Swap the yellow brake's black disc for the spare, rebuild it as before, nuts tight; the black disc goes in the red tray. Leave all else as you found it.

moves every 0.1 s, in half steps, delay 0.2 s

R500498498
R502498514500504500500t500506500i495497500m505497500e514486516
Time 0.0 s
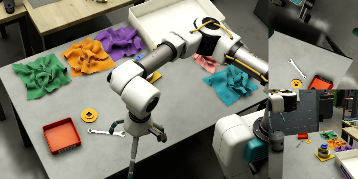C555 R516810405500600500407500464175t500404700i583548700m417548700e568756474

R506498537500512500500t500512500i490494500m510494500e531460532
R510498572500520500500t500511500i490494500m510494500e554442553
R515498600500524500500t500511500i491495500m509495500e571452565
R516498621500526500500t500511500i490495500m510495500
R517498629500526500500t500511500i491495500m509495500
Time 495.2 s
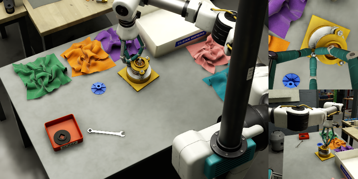C555 R513846523509600497554492416009t500490700i510504699m490506700e592772498

Rt500505498i493497497m507496497
Rt500507497i491495496m510494496
Rm509494496
R501502496502506500500
R501502496504534499500i493497498
R501502496507568497500
R500502498509596496500
R500502498509608496500
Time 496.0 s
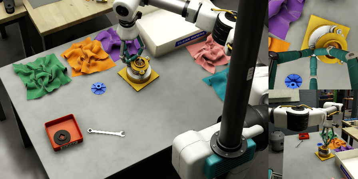C555 R513846523509600497546494411006t500492699i508503698m491506700e592772498

R500502498511612496500i492499498m507491496
R501502496511614496500
R501502496511614496500
R501504496511614496500i491501498
R501506496509612496500i492499498m506498499
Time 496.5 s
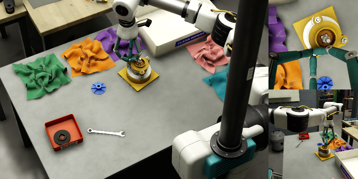C555 R513846523509600497472500404002t500493698i508501698m493502698e592773497

R499506496509606496500
R499506496507578497500
hold
hold
hold
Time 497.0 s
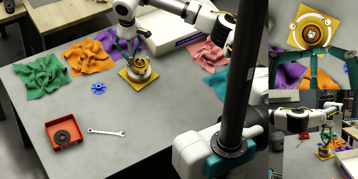C555 R513846523509600497417506445002t500493699i509499698m495504697e592774497

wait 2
R501504496
R501502496t500504499i493501498m502496499
R499500496t500501500i498500500m501499500
R499496496t500499500i501500500m499500500
R499490496t500499500i501501500m499501500
R499484496t500498500i502501500m498501500
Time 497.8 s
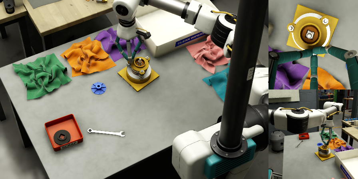C555 R513846523509600497415506448003t500493699i509499698m495505697e592774497

R499482496t500498500i502502500m498502500
Rt500495500i503502500m496502500
R500494498t500495500i502504500m495502501
Ri501505500m495501501
R500498498i501505501
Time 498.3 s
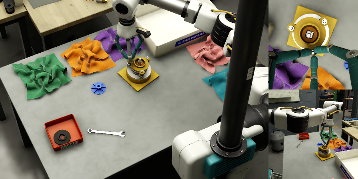C555 R513844522509600497415506448010t500489699i512501699m492507698e592773497

Rt500499500m498500501
R500498498498486500500t500501500i499501500m500499500
R500498498496458501500t500505498i493497497m506496498
R498498498493434503500t500501500i498500500m501500500
R498498498493420503500t500503499i494497499m505497499
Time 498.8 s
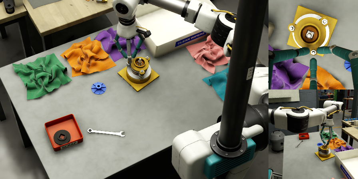C555 R513844523509600497415506447017t500485699i514507699m487507699e592773497

R499502496493430503500t500498502i503501502m497502502
R501510496496454501500
R501516496t500498501m497502501
R500514498i501501500
R498508498
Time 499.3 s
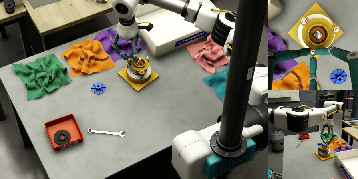C555 R513844522509600497447502415013t500486700i511506699m489507699e592773497

R498502498
hold
Rt500505500i496498500m504498500
hold
Rt500505500m504498500
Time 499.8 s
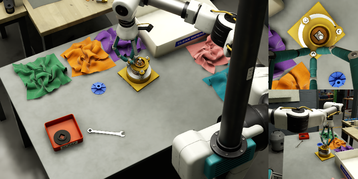C555 R513846522509600497450502413015t500486700i512506699m488507699e592773497

Rt500500499i496498500m504497500
Rt500500499i500501500m504497500
Rm504497500
Rt500504499i495498498m504497498
Rt500509497i489494496m509494496
Rt500513496i484491494m515491493
Rt500507498i492495497m510494496
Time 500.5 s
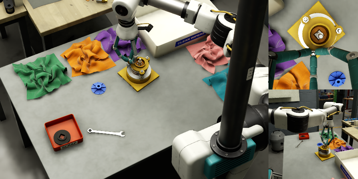C555 R513846522509600497450502413007t500490699i509505699m493505700e592773497

Rt500505499m510493495
R503506497t500506498i492495497
R502506498502508498500t500508497i490495496m512492494
R502506498502524498500t500509497i489494496m513492494
R502506498504538499500t500510496i488493495m515491493
R502506498504546499500
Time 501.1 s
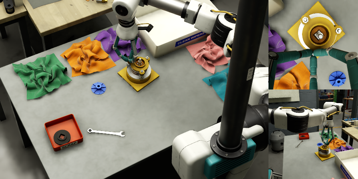C555 R513846522509600497448502414003t500492698i506503698m492505700e592773497

R502506498505548497500
R500506498505548497500
R500506498505550497500
R503506497507550497500
R503506497507550497500
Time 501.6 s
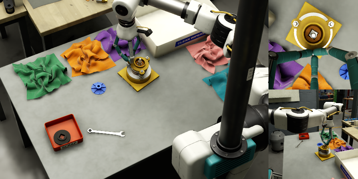C555 R513846522509600497425505435003t500492698i507502698m495506699e592774497

R503506497505550497500
R501506496504542499500
hold
R501506496
hold
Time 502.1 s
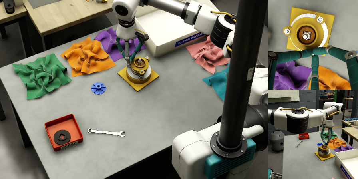C555 R513846523509600497408507463003t500492698i508500698m497507698e592775497

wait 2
R501504496
R501500496i485496495
R501498496t500506498i489499497m505492497
R501494496t500498500i498504500m496497500
R501488496t500493501i504507501m490501501
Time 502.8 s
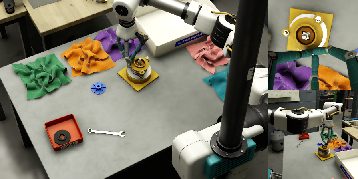C555 R513846523509600497406507465003t500492698i508500698m497507698e592775497

R501482496t500492502i507507502m489502502
R500484498m492503502
Rt500498500i502501500m498501500
hold
Rt500501500m501500500
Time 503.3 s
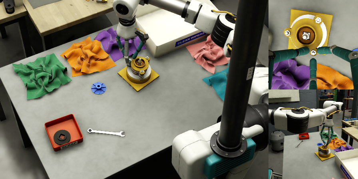C555 R513844522509600497406507465020t500484700i514508700m486508700e592774497

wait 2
R498484498
R498470498
R498452498
R500446498
R500458498
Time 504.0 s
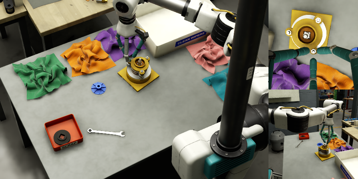C555 R513841522509600497406507465018t500485700i513508699m487508700e592773497

R500474498
hold
hold
hold
Rt500499500i501500501m499500500
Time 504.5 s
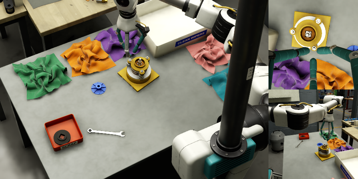C555 R513835523509600497406507465018t500485700i513508699m487508700e592769498

Rt500488503i510506504m490506503
Rt500462506i532519506m467519506
Rt500444503i554531503m446531503
Rt500444497i555532496m445531496
Rt500460493i535520493m465520493
Rt500480495
Rt500493498
